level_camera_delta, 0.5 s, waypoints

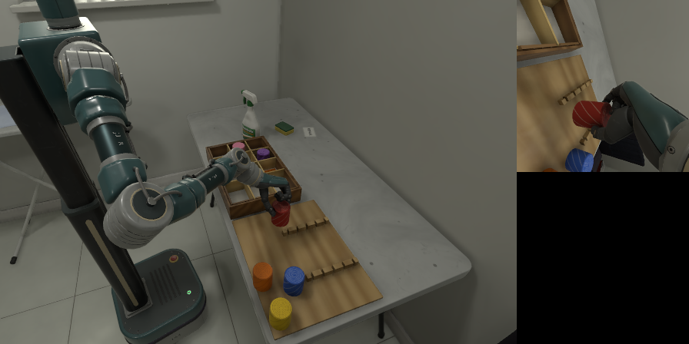R 67 644 616, 32 87 -38, 78 -1 62, 29, tips 15 16 124, 15 76 125, 6 43 73, -10 40 65, -21 39 59. Base. Camera 815, 0 63 78, 100 0 0

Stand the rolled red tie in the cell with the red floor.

R467495702500476500498t500502500i500499500m500500500r500500500l500500500 B500500500
